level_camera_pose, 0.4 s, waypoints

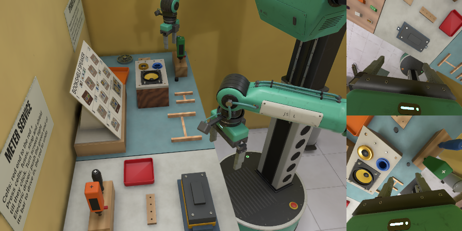R -25 727 1433, -1 100 0, 56 1 83, 62. L 141 629 576, 0 100 0, -46 0 89, 110. Base. Camera 963, -1 65 76, 100 1 0
R494682608499600500556501583062 L535657394500600500454500589110 B500500500

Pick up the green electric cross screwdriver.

R505673627500600499504501600062
